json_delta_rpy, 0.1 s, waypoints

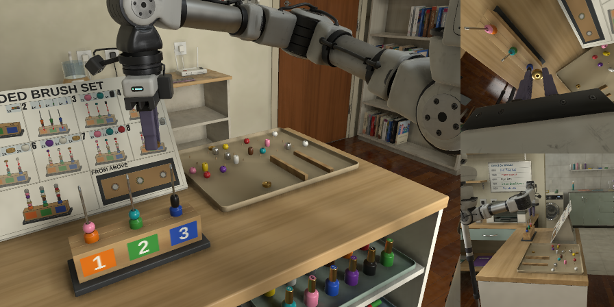R 578 350 201, 2 -2 -100, 89 -46 2, 21. Base. Camera -18 516 426, 81 -44 -39, -49 -87 -3

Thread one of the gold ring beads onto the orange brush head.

{"arm": {"position": {"x": -32.5, "y": 110.4, "z": 4.3}, "rotation": {"roll": 0.8, "pitch": -0.3, "yaw": -13.5}, "grip": 0.15}, "base": {"forward": 0.0, "left": 0.1, "turn_left": 0.0}}
